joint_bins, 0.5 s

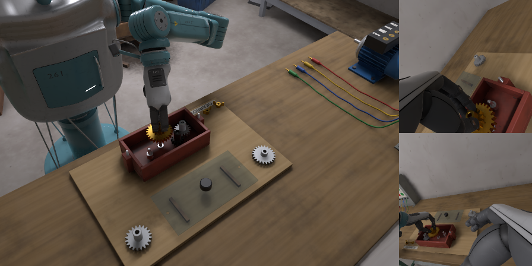R joints 99 63 -20 117 -69 91 -92, 436 -205 294, -12 82 -56, 98 0 -21, 96, tips 15 -12 123, 21 106 124, 4 106 125. L joints 105 31 -61 105 63 -93 49, 594 92 109, 3 -1 -100, -95 31 -3, 9, tips 16 -33 124, 24 -57 126, 6 -56 126. Torso joints 128. Camera 1074 -132 655, -55 39 -74, 56 83 3

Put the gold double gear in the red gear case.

128 128 128 128 128 128 128 255 128 128 128 128 128 128 128 128 128 122 132 130 130 129 139 115 0 127 129 128 128 128 128 128 128 128 128
